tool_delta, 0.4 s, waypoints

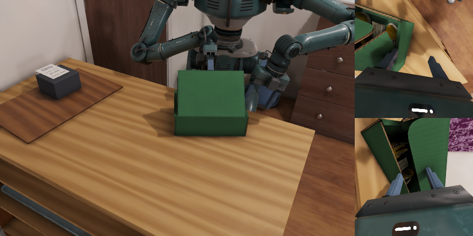R 119 536 943, -2 46 -89, 0 -89 -46, 60. L 276 574 874, -31 95 -1, 95 31 4, 80. Base. Camera 653, 1 59 80, 100 -1 0

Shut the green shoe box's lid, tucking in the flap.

R501451514511500498499 L500507511495501499499 B500500500
